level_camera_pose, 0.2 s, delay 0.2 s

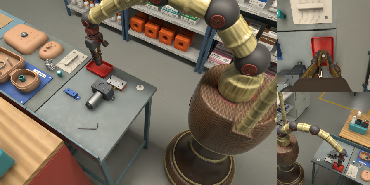R -239 941 908, 0 100 0, 54 0 84, 12. Base. Camera 1017, 0 81 58, 100 1 0
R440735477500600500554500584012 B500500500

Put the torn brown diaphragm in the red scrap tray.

R440736478499600500554500584008
